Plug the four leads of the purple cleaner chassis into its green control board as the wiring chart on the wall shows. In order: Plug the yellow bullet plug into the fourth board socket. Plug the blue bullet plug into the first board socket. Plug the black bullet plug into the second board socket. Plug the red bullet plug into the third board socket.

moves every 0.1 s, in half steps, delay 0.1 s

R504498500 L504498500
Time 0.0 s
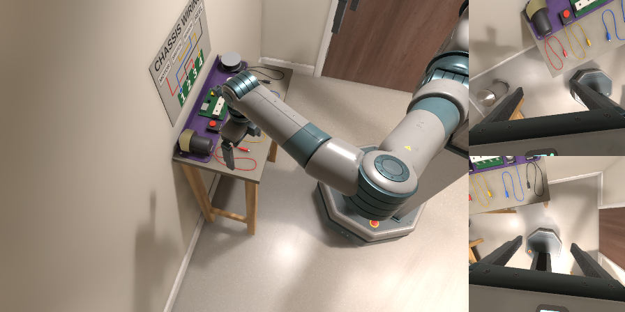C561 R587679482500600500558500581128e630626554 L498699366500600500558500581128e560628307

B503501504
B510503514
B520506528
B530510541
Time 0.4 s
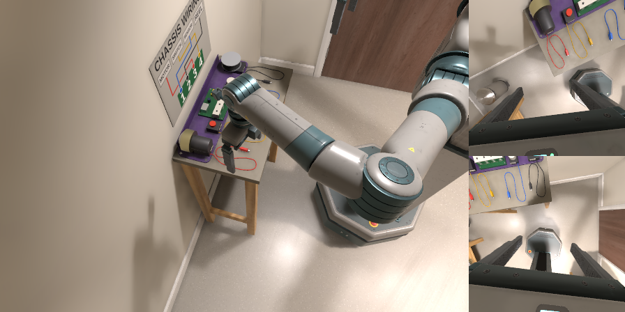C561 R581679479500600500555500584128e620626553 L498698360500600500555500584128e560628303

B539513553
B546516563
B550518570
B553519574
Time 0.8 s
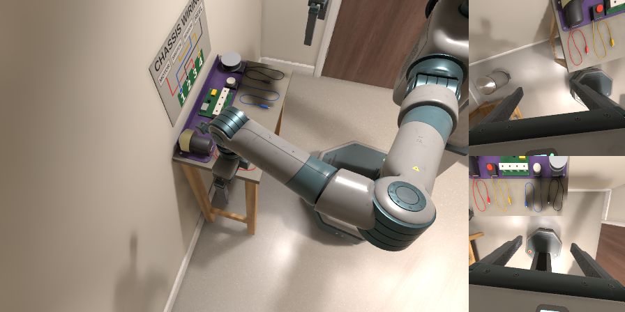C561 R552679466501600500539500592128e578626545 L491699333500600500539500592128e564628289

B553519575
B552519574
R503498503 B549518569
B544515562
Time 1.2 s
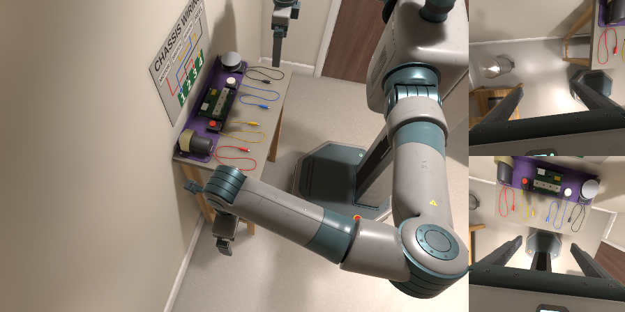C561 R522679442500600500518500598128e531625526 L491699300500600500518500598128e572628272

B537512552
B529510541
B519507527
B509503513
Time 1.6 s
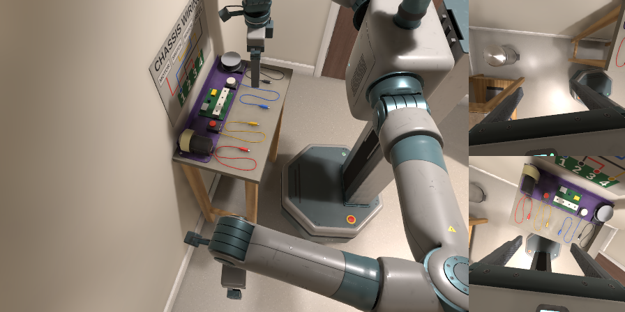C561 R507679426501600501506499600128e506625510 L494699281500600500505500600128e579628264

hold
hold
hold
hold
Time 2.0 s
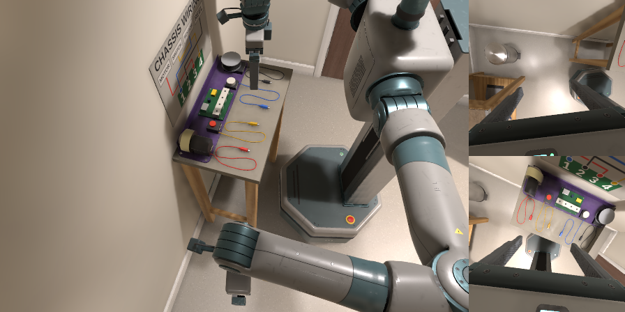C561 R508679426500600500505500600128e505625510 L496698281500600500505500600128e579628264

hold
L500498500
hold
hold
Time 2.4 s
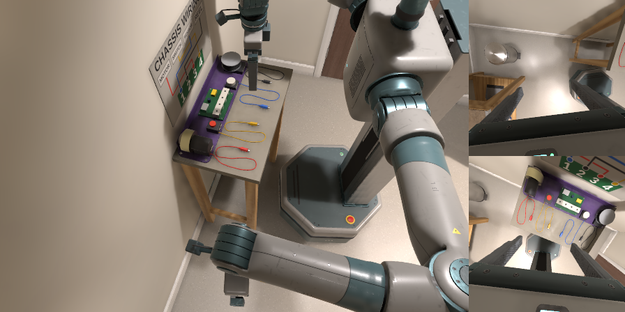C561 R507679426500600500505500600128e505626509 L495699280500600500505500600128e579628264

hold
hold
hold
E495500
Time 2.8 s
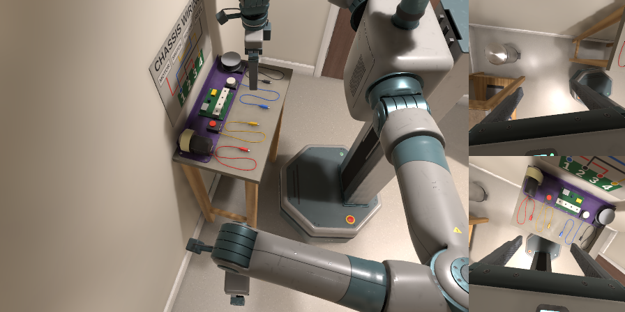C561 R507679426500600500505500600128e505626509 L495699281500600500505500600128e579628264

E475502
E444504
E410507
E384509
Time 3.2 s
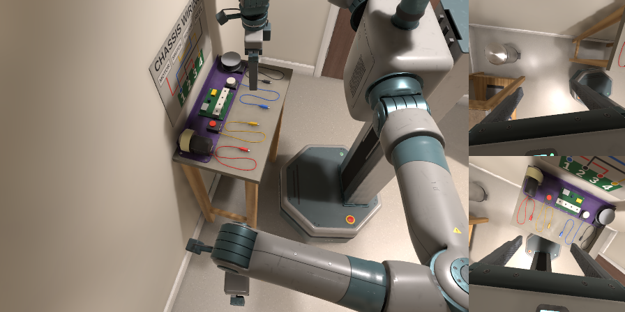C561 R507679426500600500505500600128e505626509 L495699281500600500505500600128e579628264

E372509
E377509
E398507
E432505
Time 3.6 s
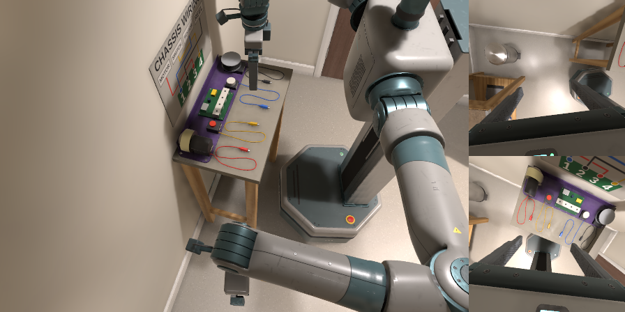C561 R507679426500600500505500600128e505626509 L495699281500600500505500600128e579628264

hold
hold
hold
hold
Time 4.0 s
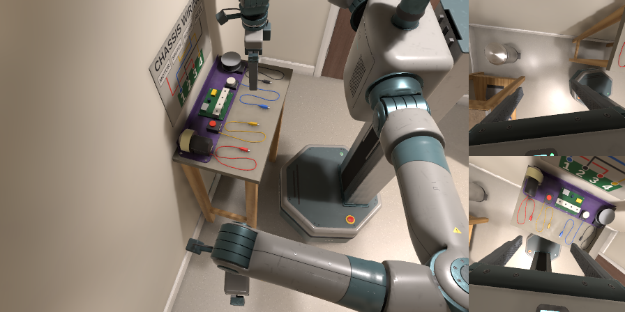C561 R507679426500600500505500600128e505626509 L495699281500600500505500600128e579628264

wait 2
R504524505499502496460
R505552507499502492460
R504586509498504484460
R504606509497504480460
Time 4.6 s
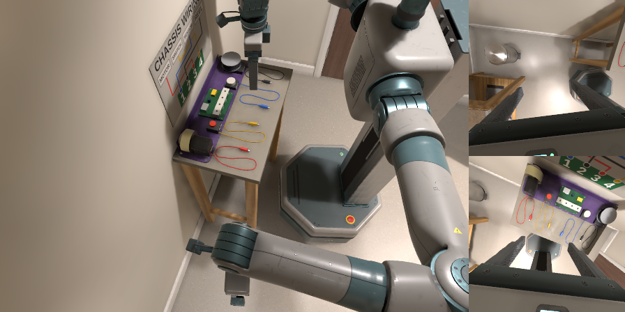C561 R507684426503600500506500600088e503632511 L495699281500600500505500600128e579628264

R504618511498506477460
R505622509495506476485e488600519
R506622511497506475500
R505622509496506474500
